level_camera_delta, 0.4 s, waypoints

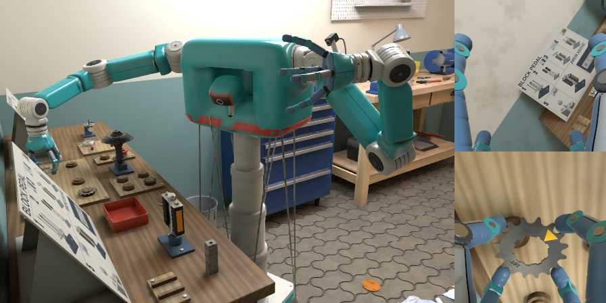R -633 467 1168, -1 100 1, 89 1 -46, 65, tips 0 -38 123, 39 0 123, 0 40 123, -39 0 123. L 125 112 770, -100 7 -2, -2 4 100, 126, tips 0 73 123, 73 0 123, 0 -73 123, -73 0 123. Base. Camera 1397, -1 34 94, 100 2 0

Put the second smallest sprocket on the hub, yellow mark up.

R600416568500533500485t500502500i497500500m500496500r504500500 L500500501 B500500500
